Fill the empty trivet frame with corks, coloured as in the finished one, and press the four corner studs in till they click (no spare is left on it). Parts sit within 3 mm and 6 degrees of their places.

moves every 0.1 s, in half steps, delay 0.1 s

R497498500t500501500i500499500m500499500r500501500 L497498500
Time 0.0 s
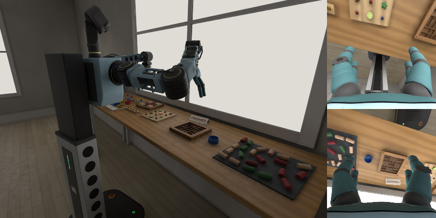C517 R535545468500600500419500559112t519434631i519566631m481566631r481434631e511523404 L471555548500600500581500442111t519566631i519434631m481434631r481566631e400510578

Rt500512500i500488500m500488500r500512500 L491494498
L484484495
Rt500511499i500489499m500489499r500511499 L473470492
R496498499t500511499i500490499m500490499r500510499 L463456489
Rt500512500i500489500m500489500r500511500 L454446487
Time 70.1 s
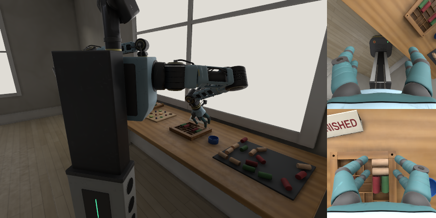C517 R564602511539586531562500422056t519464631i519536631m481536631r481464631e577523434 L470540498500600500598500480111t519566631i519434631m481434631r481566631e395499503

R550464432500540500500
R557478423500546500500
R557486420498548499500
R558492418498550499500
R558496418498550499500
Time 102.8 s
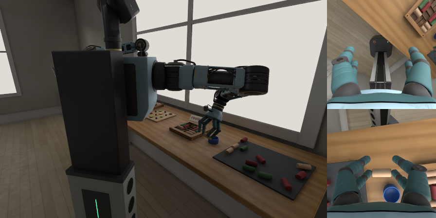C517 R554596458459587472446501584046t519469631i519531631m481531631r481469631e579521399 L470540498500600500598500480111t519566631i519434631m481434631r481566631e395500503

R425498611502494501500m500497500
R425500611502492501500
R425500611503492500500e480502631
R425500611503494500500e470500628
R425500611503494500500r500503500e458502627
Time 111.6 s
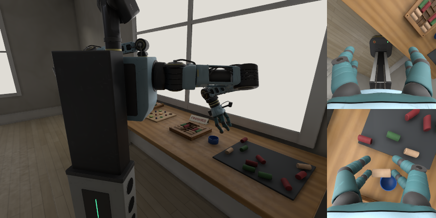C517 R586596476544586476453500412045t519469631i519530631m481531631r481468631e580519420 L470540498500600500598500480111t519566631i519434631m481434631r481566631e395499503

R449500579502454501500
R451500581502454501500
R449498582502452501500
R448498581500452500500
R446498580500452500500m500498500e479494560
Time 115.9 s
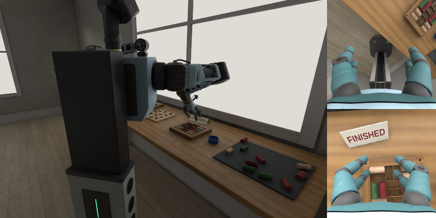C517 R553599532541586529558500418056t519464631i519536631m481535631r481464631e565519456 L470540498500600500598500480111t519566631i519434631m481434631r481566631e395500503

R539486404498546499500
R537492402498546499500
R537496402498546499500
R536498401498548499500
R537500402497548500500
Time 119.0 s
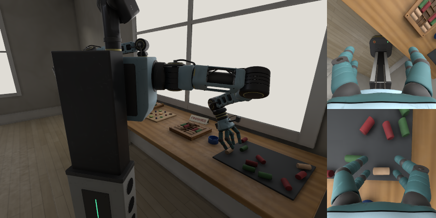C517 R586606442533586462425500434054t519465631i519535631m481535631r481465631e578522396 L470540498500600500598500480111t519566631i519434631m481434631r481566631e395500503

R498520499t500504500i500494499m500494500r500506499
R498512499t500501500i500499500m500500501r500501500
Rt500504499i500494499m500495499r500506499
Rt500501500i500501500m500499500r500501500
R498500499t500499500i500501500m500499500r500501500
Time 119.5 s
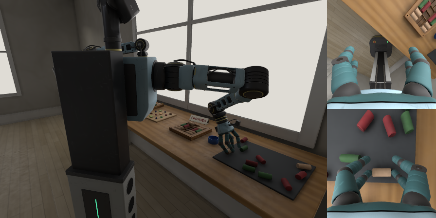C517 R587610442533586462425500434044t519470631i519530631m481531631r481469631e578522398 L470540498500600500598500480111t519566631i519434631m481434631r481566631e395500503

Rt500499500r500500501
Rt500499500r500501500
Rr500501500
hold
hold
Rm500498500
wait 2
R497482498r500501499
R496466502500498500500
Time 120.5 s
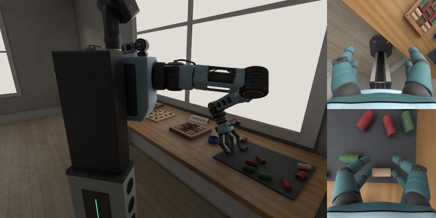C517 R587610442533587462425500434045t519469631i519530631m481531631r481469631e578522398 L470540498500600500598500480111t519566631i519434631m481434631r481566631e395500503

R490446513500492500500m500498500r500502499
R484438528500484500500
R474442551500474500500r500502500
R465452572500464500500
R460468585498458499500
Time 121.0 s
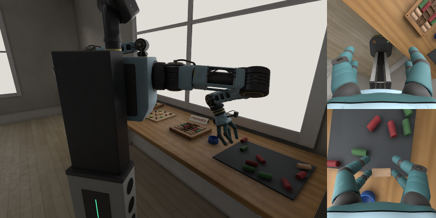C517 R583598450538587468435500424045t519469631i519530631m481531631r481469631e578521399 L470540498500600500598500480111t519566631i519434631m481434631r481566631e395500503

R457480588498456499500
R456490590500454500500m500498499
R456494590502454501500
R456496587502454501500
R456498587502456501500r500503500e496492580
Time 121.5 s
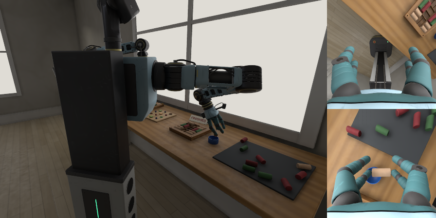C517 R575596470546587481463499407045t519469631i519530631m481531631r481469631e580521415 L470540498500600500598500480111t519566631i519434631m481434631r481566631e395499503

R456498587501456498500m500498500
R456498590501454498500
R456498590500454500500
R455498589502454501500m500497500
R456498587502454501500
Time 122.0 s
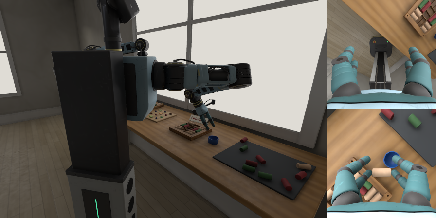C517 R567596488550586496493499400045t519469631i519530631m481531631r481469631e578520429 L470540498500600500598500480111t519566631i519434631m481434631r481566631e395499503

R456498587502454501500
R455498589502454501500
R455498589502456501500
R455500589502456501500e473496555
R455500589503454500500r500503500e470494555
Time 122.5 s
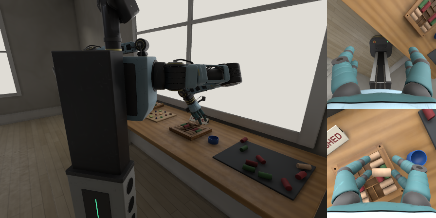C517 R557596508548587512526499404045t519469631i519530631m481531631r481469631e574520443 L470540498500600500598500480111t519566631i519434631m481434631r481566631e395499503

R453504587503454500500
R454508586503454500500
R457516578502460501500
R463522568502464501500
R473528548502474501500
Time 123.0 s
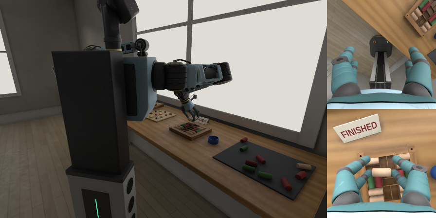C517 R547599529541587528558499418045t519469631i519530631m481531631r481469631e566520456 L470540498500600500598500480111t519566631i519434631m481434631r481566631e395499503

R482530529502482501500
R493522512m500497500
R498510503
R498502499
hold
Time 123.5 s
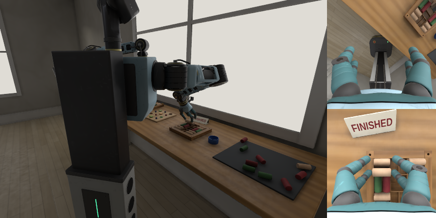C517 R545603533538587532564500423045t519469631i519531631m481531631r481469631e563522458 L470540498500600500598500480111t519566631i519434631m481434631r481566631e395499503

hold
R501508498
R502516497
R502522497
R500520497
R498516499r500503499
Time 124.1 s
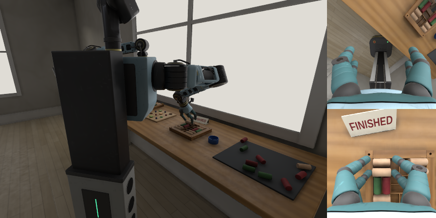C517 R546606533538587532564500423045t519469631i519531631m481531631r481469631e563524458 L470540498500600500598500480111t519566631i519434631m481434631r481566631e395499503

R498510499t500495500i500506500m500502499r500498499
Rm500503499r500496499
Rm500504499
Ri500502500m500503500r500497500
hold
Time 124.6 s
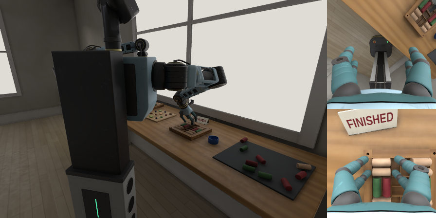C517 R546608533538587532564500423055t519465631i519535631m481533631r481466630e563525459 L470540498500600500598500480111t519566631i519434631m481434631r481566631e395499503

hold
Rm500501500
R498490499
R498476499
R503458490500502500500
R515444474500504500500
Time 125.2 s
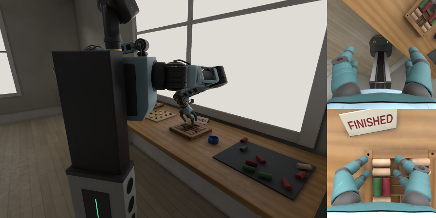C517 R546606533538587532564500423055t519464631i519536631m481536631r481465631e563524458 L470540498500600500598500480111t519566631i519434631m481434631r481566631e395499503

R533444447500508500500
R551454421500512500500
R564470403498516499500e552482416
R572484394498520499500e549488407
R574492390498520499500e545494399
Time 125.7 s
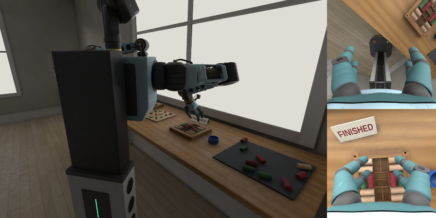C517 R555596519540587530558501419055t519464631i519536631m481536631r481465631e572519446 L470540498500600500598500480111t519566631i519434631m481434631r481566631e395499503

R574498388498520499500e538502391
R574498388498520499500e531506385
R574500388498520499500
R574500388498520499500
R572500386498520499500
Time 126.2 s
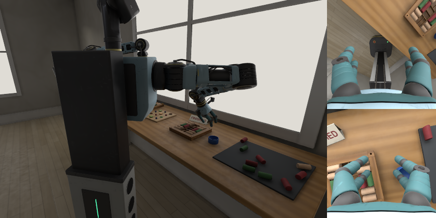C517 R571596495544587523546501411055t519464631i519536631m481536631r481465631e580520422 L470540498500600500598500480111t519566631i519434631m481434631r481566631e395499503

R571500388500520500500
R572498389500520500500
R572498389498518499500
R572498389498518499500e461514384
R572498389498520499500
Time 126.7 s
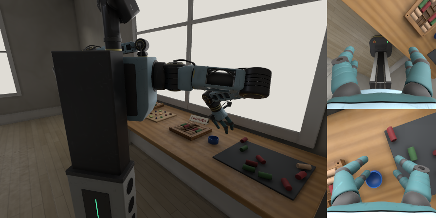C517 R587596471547587517533501406055t519464631i519536631m481536631r481465631e577522394 L470540498500600500598500480111t519566631i519434631m481434631r481566631e395500503

R571500391500520500500
R571500391498520499500
R572498389498518499500
R572502389498518499500e447498431
R572506389500520497500
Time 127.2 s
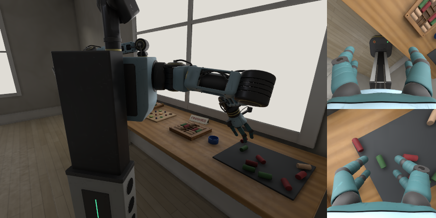C517 R605596445549587509518500402055t519464631i519536631m481536631r481465631e564522369 L470540498500600500598500480111t519566631i519434631m481434631r481566631e395500503

R566516397500518497500
R557524410498516499500
R542532432500512500500
R527536455
R513530477e498510499
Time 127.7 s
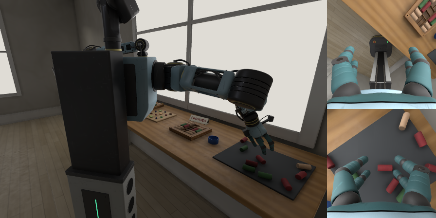C517 R616601428549587504508500400055t519464631i519536631m481536631r481465631e558522363 L470540498500600500598500480111t519566631i519434631m481434631r481566631e395500503

R503516490
hold
hold
hold
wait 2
R499512502
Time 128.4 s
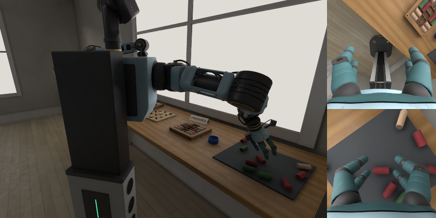C517 R618604426550587504507500400055t519464631i519536631m481536631r481465631e558523363 L470540498500600500598500480111t519566631i519434631m481434631r481566631e395500503

R500524503t500505500i500495500m500495500r500504500
R500530503t500503500r500505500
R500526500t500504500r500504500
R498520499t500503500i500495500m500496500r500505500
R497512498t500500501i500499500m500500501r500500501
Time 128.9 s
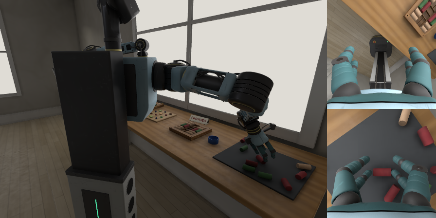C517 R618609427550587504507500400047t519468631i519531631m481531631r481469631e560524365 L470540498500600500598500480111t519566631i519434631m481434631r481566631e395500503

Rt500501500m500500501
R498502499m500499500
Rt500501500r500501500
hold
hold
hold
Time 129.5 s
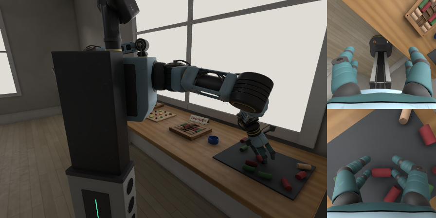C517 R618610426550587504507500400045t519469631i519531631m481531631r481468632e560524365 L470540498500600500598500480111t519566631i519434631m481434631r481566631e395500503

Rr500502499
hold
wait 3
R497482498m500498500
R494464501
R485444509500504500500r500502500e490492490
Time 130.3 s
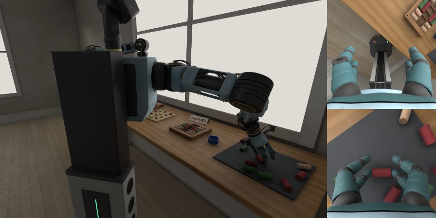C517 R618610426550587504507500400045t519470631i519531631m481532631r481469631e560524365 L470540498500600500598500480111t519566631i519434631m481434631r481566631e395500503

R473434522500508500500e494498495
R449438547500516500500e510502510
R429450566500524500500e530510533
R411468583498528499500e550514556
R406480589498532499500e565512580
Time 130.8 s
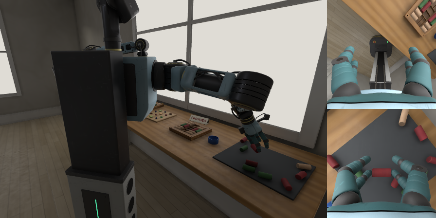C517 R609597435550587499497500400045t519470631i519531631m481531631r481469631e562524368 L470540498500600500598500480111t519566631i519434631m481434631r481566631e395500503

R402490591500532500500m500497499e571508605
R401496590500532500500
R401498590500532500500
R401498590500532500500r500502500
R399498592500532500500m500498500
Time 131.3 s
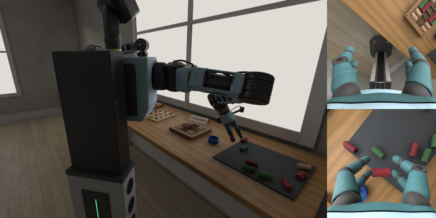C517 R590596452549587488476500403045t519470631i519531631m481531631r481469631e575524387 L470540498500600500598500480111t519566631i519434631m481434631r481566631e395500503

R399500592500532500500
R399500592500532500500r500503500
R399498592502532501500
R398498590500532503500
R398498590500530503500
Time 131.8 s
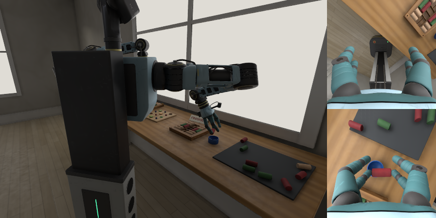C517 R568596474545586476452500412045t519470631i519531631m481531631r481469631e578518430 L470540498500600500598500480111t519566631i519434631m481434631r481566631e395500503

R399500589500530503500e446496635
R401500590502530501500e435498627
R401504590502532501500m500497500
R402508588502530501500r500503500
R412518579502528501500
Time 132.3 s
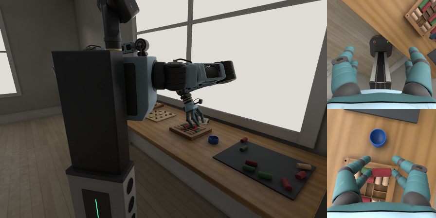C517 R549596492538586467435500424045t519470631i519531631m481531631r481469631e568518452 L470540498500600500598500480111t519566631i519434631m481434631r481566631e395499503

R427524565503522500500
R450532545503516500500
R469532527
R486524512502504501500
Rr500503499
